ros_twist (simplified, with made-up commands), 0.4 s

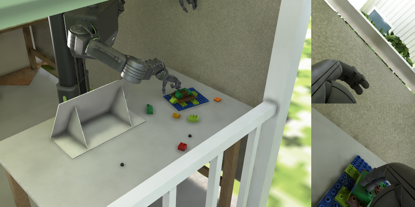R 433 51 61, 4 3 -100, 71 70 5, 68, tips 13 -1 104, 20 80 105, 5 80 105, -8 34 55, -18 33 50. L 466 340 410, 48 -13 -87, -83 23 -50, 38, tips 12 -14 104, 20 -65 105, 5 -65 105, -8 -34 55, -18 -32 50. Base. Camera 806 -1604 1077, -22 81 -55, 96 27 0

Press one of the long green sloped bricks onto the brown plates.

right_twist: {linear: {x: 0.002, y: 0.000, z: 0.075}, angular: {x: 0.02, y: -0.03, z: 0.00}}
right_gripper: {position: 0.069}
right_thumb: {thumb_x: 0.000, thumb_y: 0.000, thumb_z: 0.000}
right_index: {index_x: 0.000, index_y: 0.000, index_z: 0.000}
right_middle: {middle_x: 0.000, middle_y: 0.001, middle_z: 0.004}
right_ring: {ring_x: 0.000, ring_y: 0.000, ring_z: 0.000}
right_little: {little_x: 0.000, little_y: 0.000, little_z: 0.000}
left_twist: {linear: {x: 0.005, y: 0.000, z: -0.098}, angular: {x: 0.00, y: 0.00, z: 0.00}}
left_gripper: {position: 0.077}
left_thumb: {thumb_x: 0.000, thumb_y: 0.042, thumb_z: 0.000}
left_index: {index_x: 0.000, index_y: -0.040, index_z: 0.000}
left_middle: {middle_x: 0.000, middle_y: -0.043, middle_z: 0.000}
left_ring: {ring_x: 0.000, ring_y: 0.000, ring_z: 0.000}
left_little: {little_x: 0.000, little_y: 0.000, little_z: 0.000}
cmd_vel: {linear: {x: 0.000, y: 0.000}, angular: {z: 0.000}}
